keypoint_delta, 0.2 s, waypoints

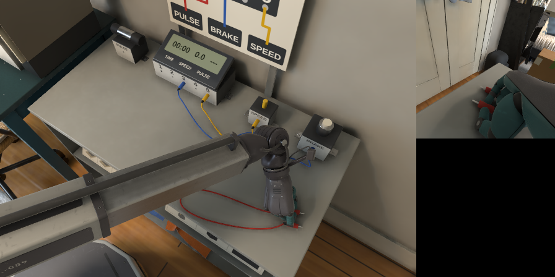R 208 830 247, 43 90 -10, -22 0 -98, 0, tips 18 37 104, 19 58 103, 7 32 75, -8 29 68, -17 31 59. Base. Camera 827, -3 86 50, 100 3 0

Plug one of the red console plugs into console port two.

R493490504502498501502499501t500506497i502492496m500500496r500500496l500500500 B500500500
